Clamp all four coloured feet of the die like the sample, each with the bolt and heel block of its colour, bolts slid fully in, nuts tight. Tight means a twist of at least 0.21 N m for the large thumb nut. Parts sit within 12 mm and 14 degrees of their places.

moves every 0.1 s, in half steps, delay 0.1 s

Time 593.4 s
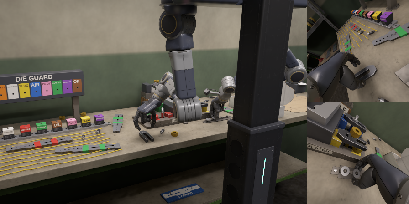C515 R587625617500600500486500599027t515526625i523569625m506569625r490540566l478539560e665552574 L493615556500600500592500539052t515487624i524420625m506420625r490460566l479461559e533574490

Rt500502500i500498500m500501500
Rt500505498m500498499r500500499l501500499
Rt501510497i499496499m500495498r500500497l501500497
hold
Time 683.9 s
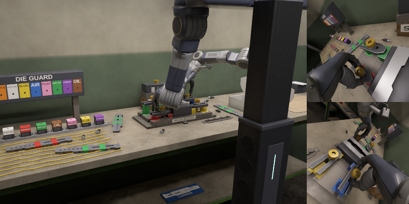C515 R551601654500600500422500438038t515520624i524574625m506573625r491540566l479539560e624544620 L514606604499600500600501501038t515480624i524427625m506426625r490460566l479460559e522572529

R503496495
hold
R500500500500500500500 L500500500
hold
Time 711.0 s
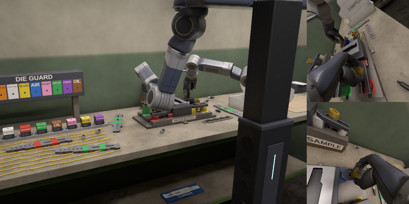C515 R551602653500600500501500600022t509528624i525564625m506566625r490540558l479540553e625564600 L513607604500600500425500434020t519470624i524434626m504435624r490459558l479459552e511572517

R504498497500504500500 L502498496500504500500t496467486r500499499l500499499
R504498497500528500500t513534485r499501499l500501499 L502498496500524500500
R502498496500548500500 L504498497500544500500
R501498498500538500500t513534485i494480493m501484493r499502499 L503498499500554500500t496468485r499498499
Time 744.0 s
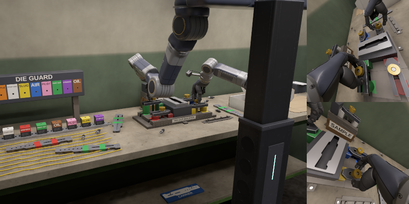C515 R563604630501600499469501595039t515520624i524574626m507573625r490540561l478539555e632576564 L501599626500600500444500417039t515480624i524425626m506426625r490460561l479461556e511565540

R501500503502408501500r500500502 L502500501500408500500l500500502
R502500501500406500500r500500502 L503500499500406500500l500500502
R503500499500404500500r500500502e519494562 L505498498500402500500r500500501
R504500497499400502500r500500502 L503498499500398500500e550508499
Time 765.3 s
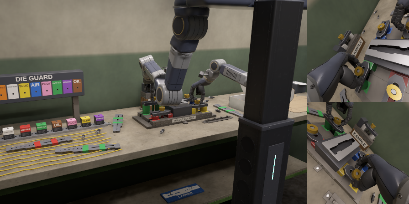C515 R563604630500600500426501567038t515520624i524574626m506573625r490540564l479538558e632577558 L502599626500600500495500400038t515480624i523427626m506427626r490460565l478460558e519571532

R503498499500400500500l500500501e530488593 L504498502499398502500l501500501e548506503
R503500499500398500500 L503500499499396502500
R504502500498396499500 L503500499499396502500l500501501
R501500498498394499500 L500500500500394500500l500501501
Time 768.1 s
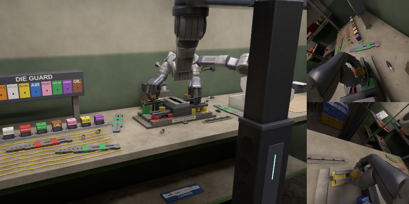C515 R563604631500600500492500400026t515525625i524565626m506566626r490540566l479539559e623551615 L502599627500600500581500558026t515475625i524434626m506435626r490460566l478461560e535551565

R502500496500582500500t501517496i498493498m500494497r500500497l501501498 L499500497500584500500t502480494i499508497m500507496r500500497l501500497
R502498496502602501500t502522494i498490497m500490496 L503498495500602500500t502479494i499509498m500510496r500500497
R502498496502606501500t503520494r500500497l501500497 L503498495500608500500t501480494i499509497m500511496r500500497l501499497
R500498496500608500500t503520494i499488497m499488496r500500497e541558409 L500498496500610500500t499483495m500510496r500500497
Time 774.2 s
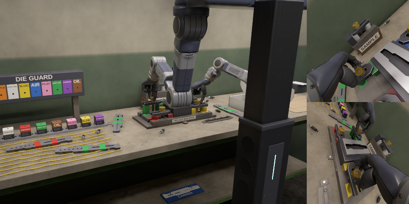C515 R564604630500600499406500534022t512529624i525566625m506566625r490540563l479539557e636575569 L501599627500600500529500404022t516473624i524434625m506436625r490460563l479460557e529573531

R503498499500574500500t509532486i497485494m500483492r500500497l500500498 L501498498500576500500t501470489i498518494m499515494r500500497l500500498
R503498499502570501500i497485495r500500497l500501498 L502498496500570500500t501467487i497520493m499516493l500500498
R503496499503544499500r500501497l500501498 L504498497500544500500t500466486r500499497l500500498
Rt511532486l500501498 Lt499467486r500499497l500499498
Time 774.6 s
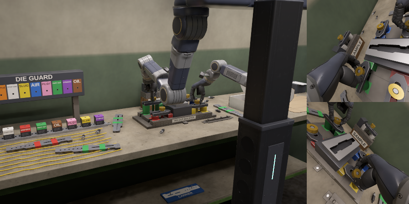C515 R564605630500600500435500576022t510529623i524565624m507566625r490540559l479540554e632576556 L501599627500600500479500402021t519472624i523434626m505438625r490460560l479460554e523571535

R504496500500504500500 L502498496500504500500t498467486l500499498
Rt513533486m498482492r500501498l500501498
Lt497467486i498521492r500499499l500499499
R503498499500506500500 L504498497500504500500
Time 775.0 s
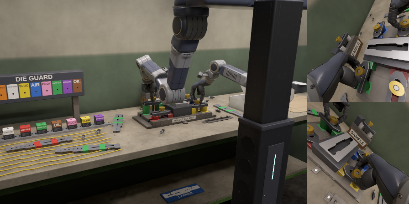C515 R564604630500600500437500577022t510529623i524565625m507566625r490541557l478541552e631576556 L501599627500600500476500403021t519472624i523434626m504438625r490459557l478459552e522571535

R503498499500524500500t514533486r499501499 L504498497500524500500
R504498497501544498500 L502498496500544500500t496467486r500499499
R504498497499556497500 L502498496500554500500
R504498497500554500500 L502498496500554500500
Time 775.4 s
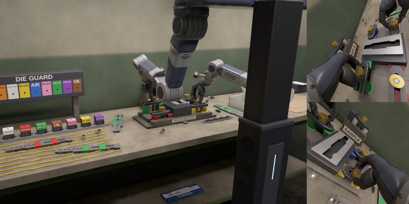C515 R564605630500600500455500589022t511529623i524565625m507566625r490542556l478542551e632576556 L501599627500600500456500410021t518472624i523434626m504438625r490458556l478458551e520569538

R504498497500534500500 L502498496500534500500
R504498497500514500500t515533485r500501500 Lt495467486m501514494r499499500
L503496495500504500500
hold
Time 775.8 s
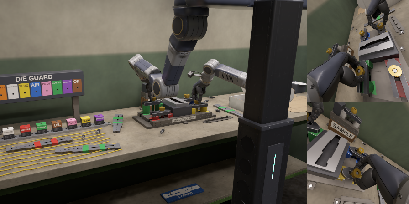C515 R564605630500600500473500596022t511529623i525565625m507566625r490542556l478542551e632576560 L501599627501600500439500421021t518472624i523434626m505438625r490458556l478458551e516566542

hold
R504498497500526500500t516533485i497484494 L505498496499532502500t494468486
R504498497500548500500 L505498496499562502500
R504498497500558500500 L502498496500574500500
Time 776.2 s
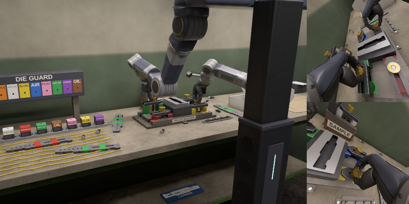C515 R564605630500600500484500599022t512529623i525565625m507566625r490543556l478542551e632576562 L501599627500600500428500431021t516472624i523434626m505438625r489457556l478458551e514565544

R504498497500554500500e489488578 L503498495500576500500
R504498497500536500500t517533485 L503498495498578499500
L504498493497572501500
R506498497t507532486 L502496492499546502500
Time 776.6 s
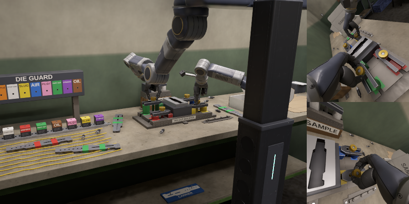C515 R563605630500600501514499599021t521529623i525564624m507567625r490543556l478542551e631575574 L501599628501600500402501478021t516472624i523432626m505438625r489457556l478458551e506553555

hold
hold
Lt493468486i498524492m501512494
Rt504524491i497489496m499486494 L503498490500508500500
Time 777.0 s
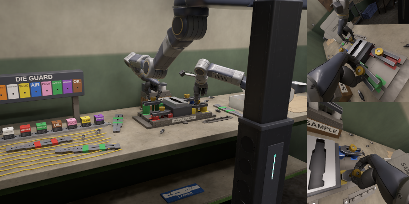C515 R563604630500600500514500599021t521530623i525564624m507567625r490543556l478542551e631575575 L501599628500600500400501491021t517472624i524432626m505439625r489457556l478458551e505548559

Rt501509498i499496499m500495499 L502498492499532502500
Rt500499500i500501500m500501500 L504498493499552502500
Rt501498500i500502500m500502500 L503498490497540501500t497468487i496526491m501515494
R506500497498496499500t500498500i500503500m500503500 L498496486t514475490i496523493m500515493
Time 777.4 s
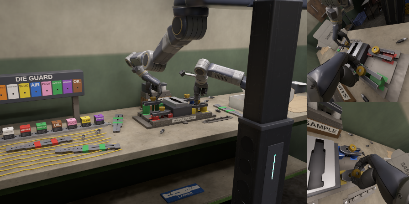C515 R564604631500600500515500599025t521527624i525565625m507568625r490543556l478542551e631575575 L502600629501600501401501514003t502458618i525435625m506444623r489457556l478458551e504541565

R501500494498464499500t499498500i500503500m500504500 Lt515484494i496521493m499513494
R496500491497430501500t496495500i499507500m500504500r500498504l500499504 Lt513486495i495519493m498515493
R495500493499414502500t495495500i499507500r500499503l500499503 Lt513486494i496519492m498515492
R495498497502412501500t496497500i498506500r500498507l501498506 Lt513485494i496520492m498517492
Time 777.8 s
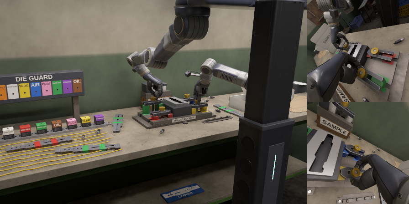C515 R565605630500600498481502598035t519522624i525572625m507572625r490542558l478541553e633576567 L503599628502600500402501517000t505448616i523441626m508445624r489457556l478458551e504538567

R496496500504418502500t497499500i499500501 Lt513486493i496521491
R496496498504446502500r500500504l500500503 L485502490498500504500t513485493i494520492m500519490
Rr500500502l500500502 Li494521492
Rr500500502 Lt514484492m500520489
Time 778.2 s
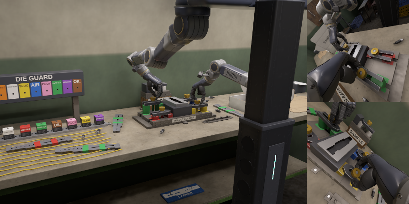C515 R564604630500600500437500578039t515520624i524574626m507573625r490541564l478540558e632576556 L503599628502600500402502517000t504448616i525442626m505444626r489457556l478458551e504538567

Li493521491
Lt513483492m497521489
Li489519492
R495498497
R491498495 Lt513483491i491522491m496522488
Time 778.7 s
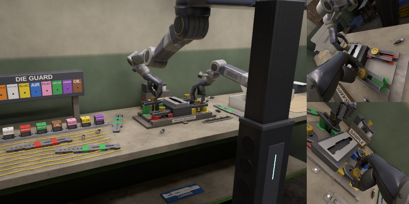C515 R564604630500600500437500578038t515520624i524574626m507573625r490541565l478539559e632576556 L503599628502600500402502517000t505447617i528443626m508444626r489457556l478458551e504538567

Li496524489
Lt514482491i495524490
hold
hold
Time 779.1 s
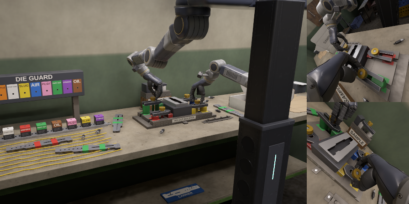C515 R564604630500600500437500578038t515520624i524574626m507573625r490541566l478539559e632576557 L504598628502600500402502518000t505447617i526443627m507444627r489457556l478458551e504537567

R497498496500498500500t500504500i500494500m499495500 Lt512485493i494520491m497520489
Lt509502501i498505498m499506495r500500502l501502502
Rt500504500i500494500m500495500 Lt508523506i498491499m499489499r501502507l501503504
Rt500504500i500498500m501500500 Lt507531507i496485499m499483499r501502508l501502507
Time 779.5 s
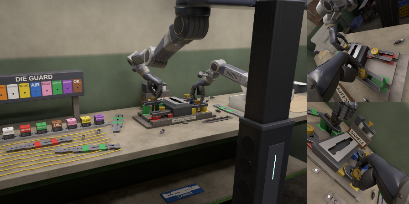C515 R564604630500600500437500577031t515523624i524569626m506569625r490541566l478539559e632576557 L503599628502600500402502518000t505447617i527442627m508442627r490457558l478459552e504537567

Rm500501499 Lt508537508i499485499m499486499
Rt500504500 Lt509541508i498490499r500501503
Rt500504500 Lt513541506i499496499l500500502
R496498498500506500500t499504500m500501500 Lt516542505i499500500r500500501
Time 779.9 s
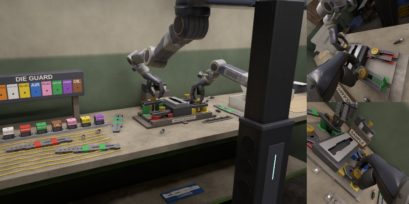C515 R564604630500600500437500577027t516527624i524569626m506570625r490541566l478539559e632576557 L503597628501600501402501518026t506468621i524426625m507427625r490460565l479461559e504537567

R496500498500532500500t500499500i500497499 Lt511516501
R501498498500558500500t501512497i499492498m500495499r500500499l501500499 L501498498500494500500t500492500
R502498496500562500500t503525492i498487496m500489497r500500497l501500497 L504496497500470500500t497484501
R504498497501558498500t505535485i497482494m499483494 L504498497499444502500t496486500
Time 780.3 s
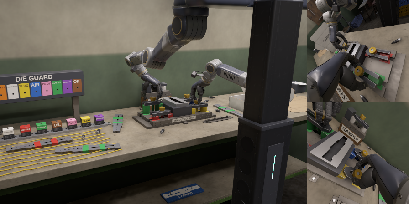C515 R563604630500600499461501592024t514529624i524565625m506571625r490541565l479539559e632576557 L501599627501600500401501513048t518490624i524427626m506427625r491459566l479461560e504538566

R504498500501560498500m499482493r500500497l501500497 L502500496499428502500
R506500501500568500500i497482494m499480492r500500497 L502498496502416501500
R511498501500562500500m499479492l500500498 L502498496502408501500
R513498500501536498500r500500497l500500498 L506496497500404500500
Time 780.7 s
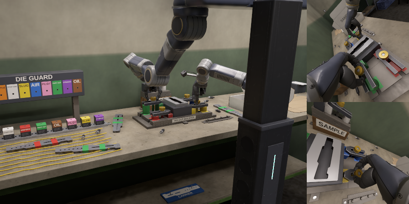C515 R561604629499600500504500600018t513533623i524561624m507571625r490540561l479539555e632576570 L500600627500600500409500457039t516480624i524427626m506427625r491459566l479461560e507555553

R516498499499514497500 L508494497500418500500
R516498499t509530486i497488495m499478491r500501497l500501498 L508494497500456500500
hold
R516498499498504499500
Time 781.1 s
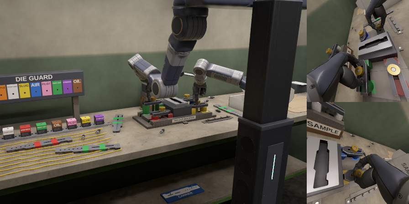C515 R561604629499600501513499599017t512534623i525560624m507572625r490540558l479540553e630575575 L501599626501600500438501421038t516480624i524427626m506427625r491459566l479461560e515566542

Rr500501499l500501499
hold
hold
Rt510530486i496487495m497477490r499501499l500501499 L508496497
L508494497
